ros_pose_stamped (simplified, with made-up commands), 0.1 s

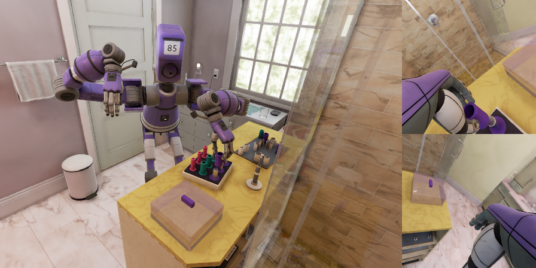R 420 -252 289, 0 0 -100, 99 -14 0, 96, tips 15 -12 123, 21 106 124, 4 106 125, -13 107 122. L 631 134 153, -1 0 -100, -87 -49 1, 26, tips 15 -27 124, 24 -69 125, 6 -68 125, -10 -43 56. Base. Camera 1283 -199 621, -83 31 -47, 30 95 8
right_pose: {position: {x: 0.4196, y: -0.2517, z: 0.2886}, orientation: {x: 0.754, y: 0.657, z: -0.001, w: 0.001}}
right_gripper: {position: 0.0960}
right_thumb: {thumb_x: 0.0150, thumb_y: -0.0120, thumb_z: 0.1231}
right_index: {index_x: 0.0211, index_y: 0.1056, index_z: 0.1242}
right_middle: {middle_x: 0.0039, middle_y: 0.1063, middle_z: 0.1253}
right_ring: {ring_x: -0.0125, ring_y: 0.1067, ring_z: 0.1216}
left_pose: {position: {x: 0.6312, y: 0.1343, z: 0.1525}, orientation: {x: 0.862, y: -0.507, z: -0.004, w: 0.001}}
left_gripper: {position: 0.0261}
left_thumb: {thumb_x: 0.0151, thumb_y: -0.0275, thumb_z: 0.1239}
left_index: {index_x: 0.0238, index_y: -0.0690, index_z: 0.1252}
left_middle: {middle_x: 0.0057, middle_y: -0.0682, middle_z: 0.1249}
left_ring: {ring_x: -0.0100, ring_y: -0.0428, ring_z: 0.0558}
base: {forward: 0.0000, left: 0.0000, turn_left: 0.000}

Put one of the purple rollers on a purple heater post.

right_pose: {position: {x: 0.4193, y: -0.2511, z: 0.2888}, orientation: {x: 0.754, y: 0.657, z: -0.001, w: 0.001}}
left_pose: {position: {x: 0.6372, y: 0.1237, z: 0.1495}, orientation: {x: 0.860, y: -0.511, z: 0.002, w: 0.000}}
left_gripper: {position: 0.0114}
left_thumb: {thumb_x: 0.0163, thumb_y: -0.0363, thumb_z: 0.1216}
left_index: {index_x: 0.0235, index_y: -0.0637, index_z: 0.1241}
left_middle: {middle_x: 0.0056, middle_y: -0.0638, middle_z: 0.1236}
left_ring: {ring_x: -0.0099, ring_y: -0.0428, ring_z: 0.0557}
